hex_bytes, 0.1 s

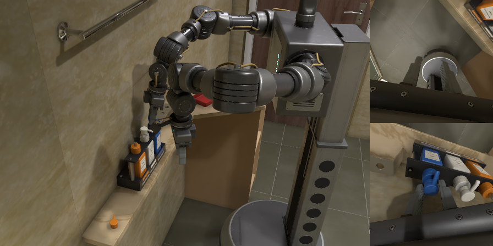R -128 753 1172, -21 98 -4, 19 0 -98, 29. L -11 731 916, 0 100 0, -16 0 99, 37. Base. Camera 1743, 0 55 84, 100 0 0

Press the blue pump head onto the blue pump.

800800800800800800A9A800800800800800800AA8800800800
